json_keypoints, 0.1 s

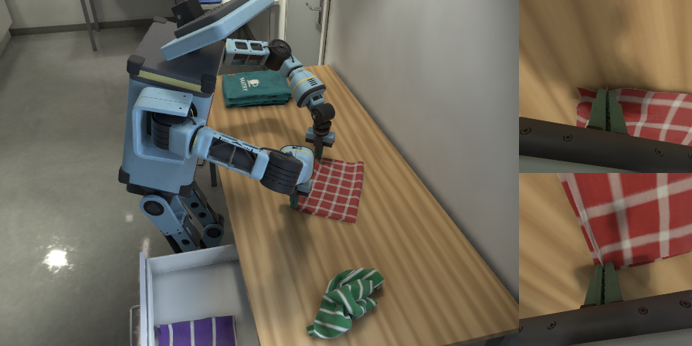R 401 -95 799, 1 0 -100, 94 -33 1, 2. L 509 199 802, 0 0 -100, 94 -34 0, 3. Base. Camera 316 -1237 1893, -3 77 -64, 100 4 0
{"right": {"points": [400.1, -94.6, 919.3, 390.5, -90.9, 799.2, 411.1, -98.2, 799.4]}, "left": {"points": [508.6, 199.2, 922.0, 519.2, 195.6, 802.0, 498.0, 203.2, 802.0]}, "base": [0.0, 0.0, 0.000]}

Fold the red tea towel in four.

{"right": {"points": [400.2, -94.5, 918.3, 389.4, -90.4, 798.3, 412.2, -98.6, 798.4]}, "left": {"points": [508.7, 199.2, 921.0, 519.1, 195.6, 801.0, 498.1, 203.2, 801.0]}, "base": [0.0, 0.1, 0.000]}
